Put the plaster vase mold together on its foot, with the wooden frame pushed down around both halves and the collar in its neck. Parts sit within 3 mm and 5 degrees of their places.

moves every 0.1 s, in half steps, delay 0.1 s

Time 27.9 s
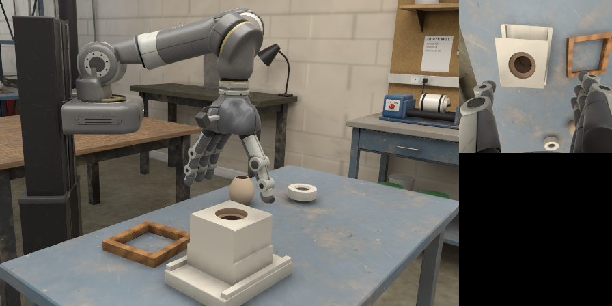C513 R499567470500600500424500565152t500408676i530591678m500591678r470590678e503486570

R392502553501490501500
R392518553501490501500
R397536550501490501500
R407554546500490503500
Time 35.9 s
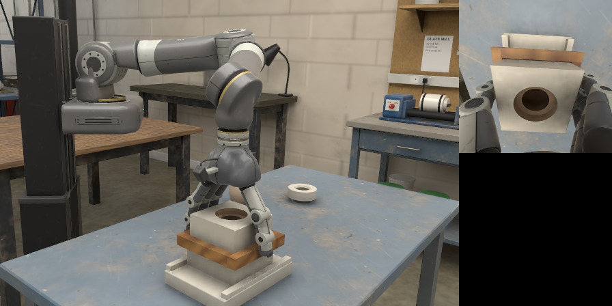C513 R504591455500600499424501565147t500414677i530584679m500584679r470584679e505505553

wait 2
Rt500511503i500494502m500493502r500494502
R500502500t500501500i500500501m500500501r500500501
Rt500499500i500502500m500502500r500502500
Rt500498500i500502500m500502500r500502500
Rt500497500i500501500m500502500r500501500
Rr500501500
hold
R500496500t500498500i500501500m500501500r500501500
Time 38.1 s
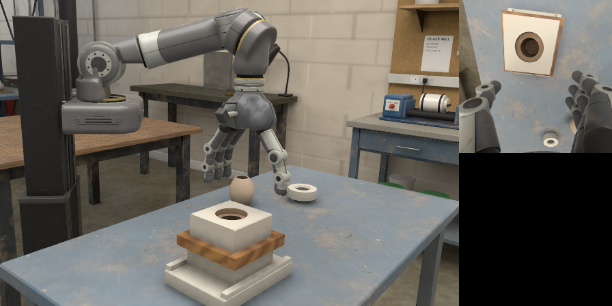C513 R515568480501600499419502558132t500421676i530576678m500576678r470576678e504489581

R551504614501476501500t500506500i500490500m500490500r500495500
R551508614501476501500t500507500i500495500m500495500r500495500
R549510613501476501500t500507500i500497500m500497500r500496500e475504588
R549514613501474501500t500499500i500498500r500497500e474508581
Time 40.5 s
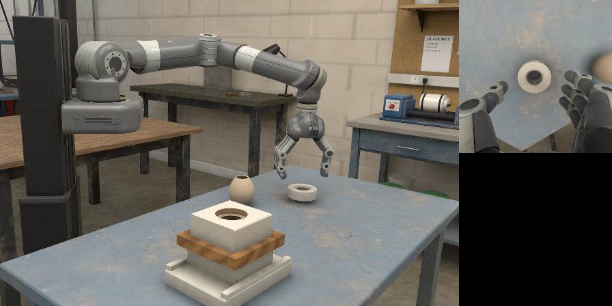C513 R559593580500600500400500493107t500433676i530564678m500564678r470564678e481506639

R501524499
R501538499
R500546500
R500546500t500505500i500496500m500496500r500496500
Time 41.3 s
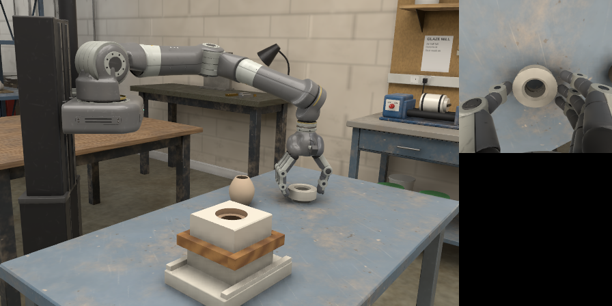C513 R559607580500600500400500493085t500444676i530552678m500552678r470552678e483515638

Rt500492500i500488500m500501500r500488500
Rt500498500i500500499m500499500r500500499
Rt500509500i500500499m500495500r500500499
Rt500519499i500497499m500489499r500497499
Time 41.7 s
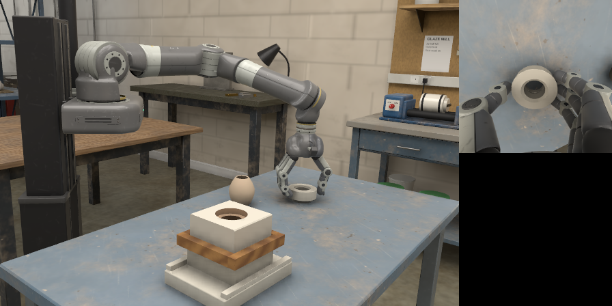C513 R559607580500600500400500493084t500444676i530545677m500551678r470545677e483515638

Rt500520499i500493500m500488499r500493500
Rt500522497i500489499m500481498r500489499
Rt500521497i500489499m500479498r500488499
R500496500t500522497m500478498
R500488500
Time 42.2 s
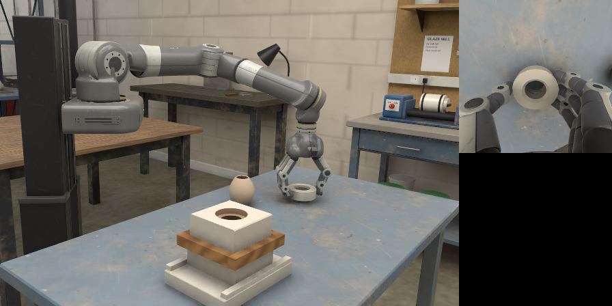C513 R559607580500600500400500493081t500446676i530541677m500551678r470542678e483515638

R500468500i500491499m500480498r500490499e497490503
R499448496
R493426485
R487408470
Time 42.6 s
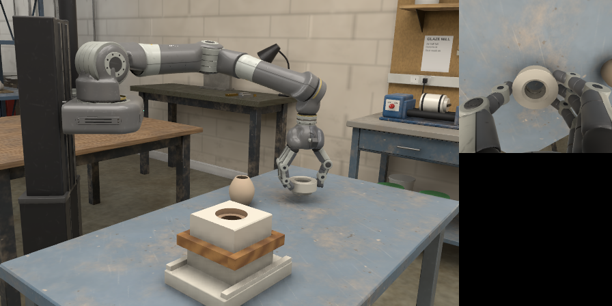C513 R558593578500600500400500493081t500446676i530541678m500551678r470541678e482509638

R477404449
R470408428
R462422410e514442466
R458436400
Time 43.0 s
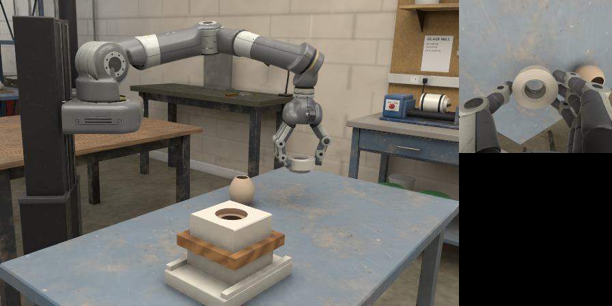C513 R552576564501600500400501493081t500446676i530541678m500551678r470541678e483494634

R454450393
R452458392
R451466387
R451472387
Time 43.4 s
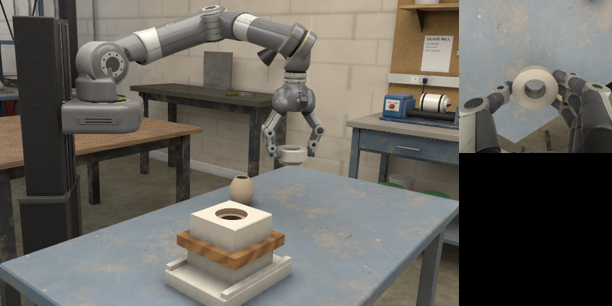C513 R540566536500600500400500493081t500446676i530541678m500551678r470541678e488483621

R451478387
R451482387e528480426
R448486385e528486421
R449488386
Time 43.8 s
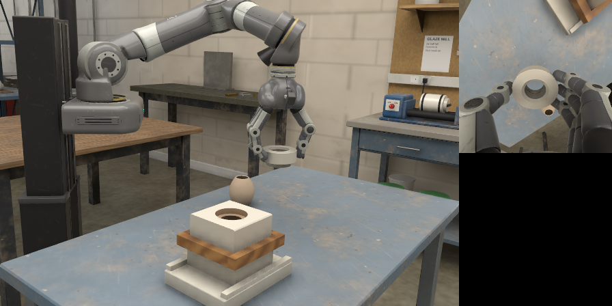C513 R530563514500600500400500493081t500446676i530541678m500551678r470541678e494477604

R449492386
R449494386
R451498384
R449500386
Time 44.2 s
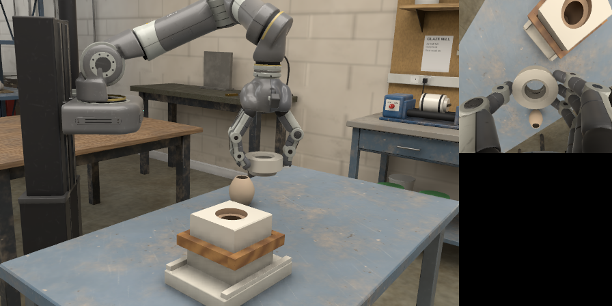C513 R519562488500600501400500493081t500446676i530541678m500551678r470541678e498474583

R449500389e509506402
R454502396e506514408
R461506408
R467510425
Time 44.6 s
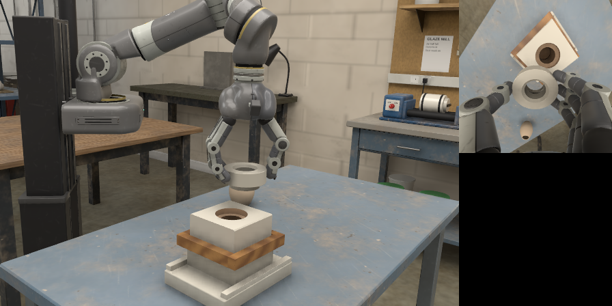C513 R509563465500600501400500493081t500446676i530541678m500551678r470541678e499476562

R475510445
R484508462
R491506480
R496504493
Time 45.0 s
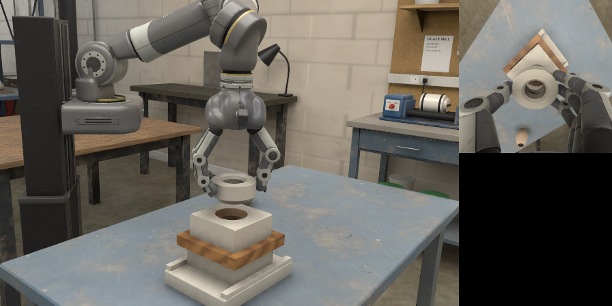C513 R504565456500600500400500493081t500446676i530541678m500551678r470541678e498478553

R499502499
hold
hold
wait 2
R501504501
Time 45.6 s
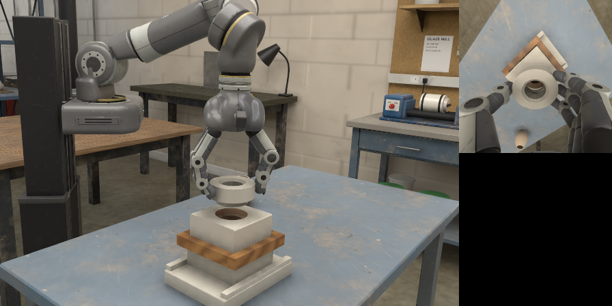C513 R504566456500600500400500493081t500446676i530541678m500551678r470541678e498478553

R501510501
R501520501
R500526500499500501500
R500524500
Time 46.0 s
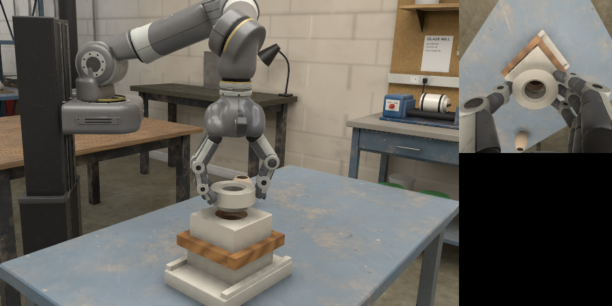C513 R504570456499600500400499494081t500446676i530541678m500551678r470541678e499481553

R500520500
R499518501
R499516501
R500512500
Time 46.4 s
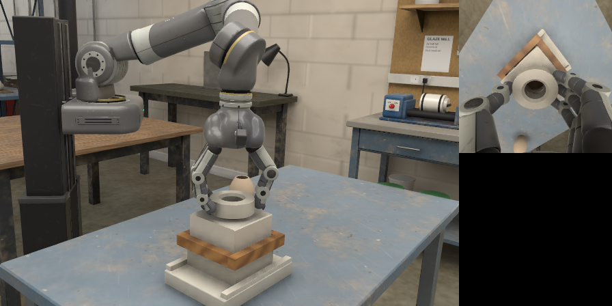C513 R504574456499600499400499493081t500446676i530541678m500551678r470541678e500483552

R500506500
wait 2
Rt500511499i500495499m500490499r500495499
R500500500t500499500i500499500m500499500r500499500
Rt500499500i500502500m500501500r500502500
Rt500498500i500503500m500503500r500503500
Rt500497500i500504500m500504500r500504500
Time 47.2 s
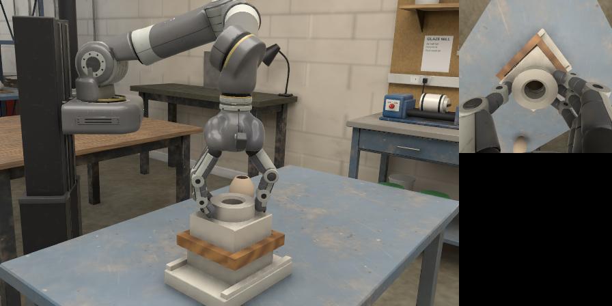C513 R504575456499600499400499493087t500443676i530543678m500553678r470544678e500483552

Rt500493500i500513500m500508500r500513500
Rt500488500i500518500m500511500r500518500
Rt500496500i500511500m500503500r500510500
R500496500t500491500i500512500m500508500r500512500
R500488500t500494500i500509500r500509500
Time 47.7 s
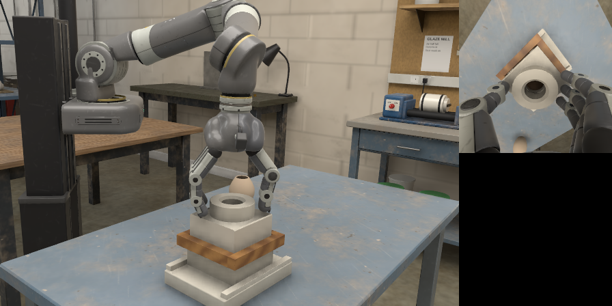C513 R504575456499600499400499493104t500435676i530559678m500562679r470559678e500483552

R500472500t500496500
R499454501m500502499
R496434504
R492424511i500501500e485460513
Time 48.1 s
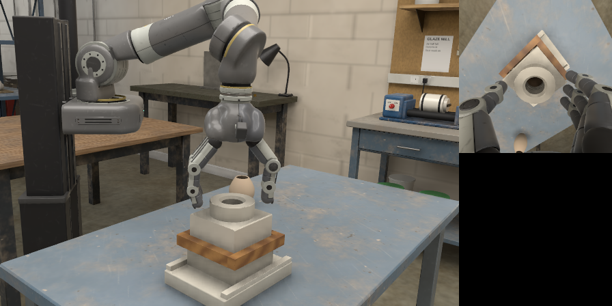C513 R504567456499600499400499493112t500431676i530566678m500567678r470567678e498477554

R479424521e483456523
R469432531e480452531
R462450539e481456537
R461468540e485466535
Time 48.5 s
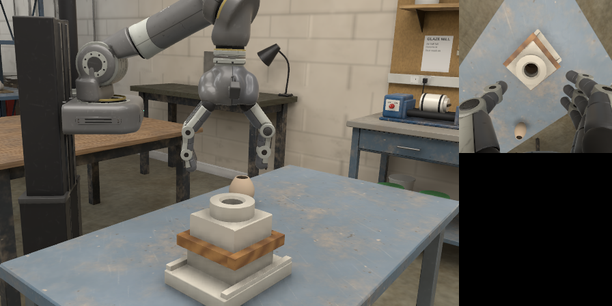C513 R499551461500600499400500493113t500431676i530567678m500567678r470567678e494467561

R468482536e490476530
R478492526e493486521
R487498513
R494498506
